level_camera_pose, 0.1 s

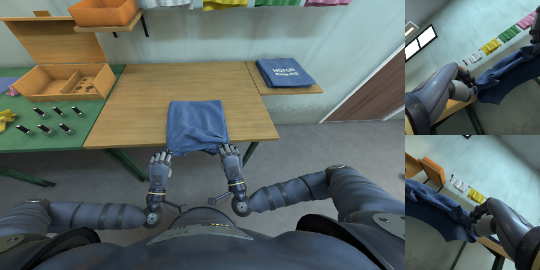R 78 503 286, -19 36 91, -8 -93 35, 2, tips 16 41 123, 21 58 126, 4 59 125, -12 55 122, -27 56 110. L -133 505 259, 9 36 93, -4 93 -36, 0, tips 15 -44 122, 21 -58 125, 4 -56 124, -12 -55 122, -28 -57 109. Base. Head -3 54. Camera 1317, 0 81 58, 100 0 0
R519626322481536591492407535002t500500500i500500500m500500500r500500500l500500500 L467626315509536593496593464000t500500500i500500500m500500500r500500500l500500500 B500500500 E500500

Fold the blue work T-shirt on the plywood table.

R519626322481536591492407536015t499490501i500503500m500503500r500508500l500506500 L467626315509536593496593464014t499511503i499497500m500495501r500493500l500493500
